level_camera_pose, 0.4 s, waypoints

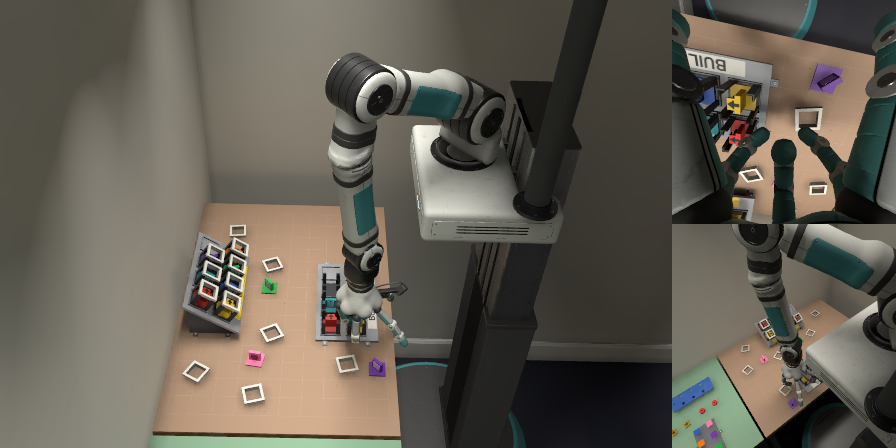R 86 1286 1117, 0 100 1, -69 0 -72, 94, tips 0 -119 127, 111 -36 129, 16 21 147, 12 -17 93, -25 -8 147. Base. Camera 2219, 2 65 76, 100 -3 0
R521821529500600501431500428094t500500500i500500500m500500500r500500500l500500500 B500500500

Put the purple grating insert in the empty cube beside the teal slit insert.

R527823523500600500403500476094
